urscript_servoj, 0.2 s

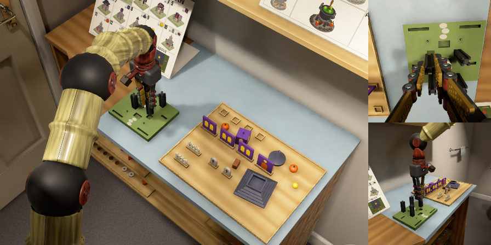R joints -5 37 23 66 0 53 29, 744 59 102, 1 0 -100, 41 91 0, 17. Torso joints 248. Base. Camera -185 -347 1305, 58 18 -80, 29 -96 0
servoj([-0.0821, 0.6447, 0.4000, 1.1565, -0.0041, 0.9256, 0.5085])
rq_move(222)
set_torso([0.248])
set_base([0.000, 0.000, 0.0000])

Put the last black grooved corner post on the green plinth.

servoj([-0.0864, 0.6525, 0.4079, 1.1583, 0.0047, 0.9060, 0.4988])
rq_move(231)
set_base([0.000, 0.000, 0.0001])
